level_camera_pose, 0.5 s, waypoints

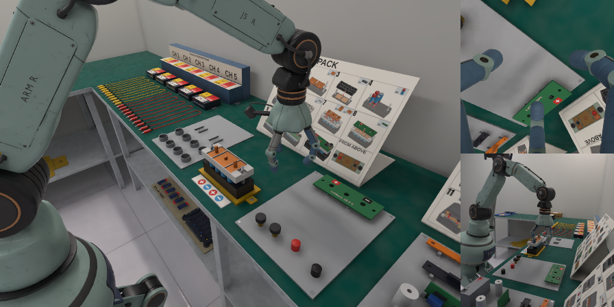R 119 379 521, 1 100 -1, 71 0 71, 78, tips 0 -49 147, 40 23 147, -40 23 147. Base. Camera 490, -3 57 82, 100 5 0
R530595380501600499571500571078t500500500i500500500m500500500 B500500500

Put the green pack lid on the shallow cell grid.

R570608374500600500580500561093t500494499i507504499m493504499
